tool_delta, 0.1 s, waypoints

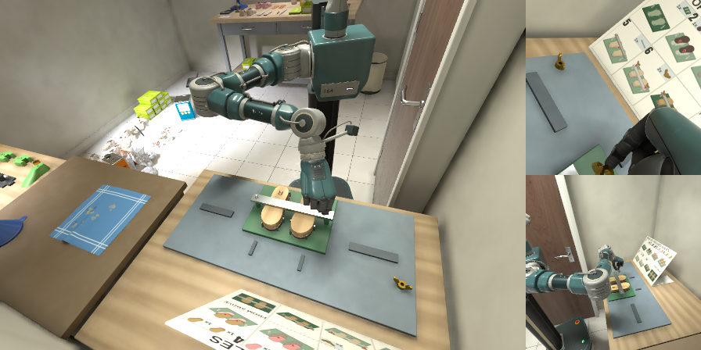R 95 528 399, 0 100 1, 10 1 -100, 5, tips 15 32 125, 16 61 126, 6 44 66, -10 42 59, -22 40 54. Base. Camera 647, -8 70 71, 99 12 0

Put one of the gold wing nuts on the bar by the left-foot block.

R508492510500501498495t501507498i501492498m500500499r500500499l500501499 B500500500
